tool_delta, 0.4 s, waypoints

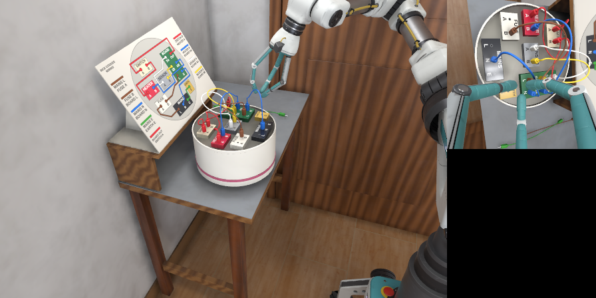R 82 545 985, -42 91 -1, -51 -23 83, 16, tips 0 -15 200, 13 7 200, -12 7 200. Base. Camera 1553, -4 61 79, 100 7 0

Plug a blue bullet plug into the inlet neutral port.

R546509549500501500501t500500500i501501501m499500500 B500500500
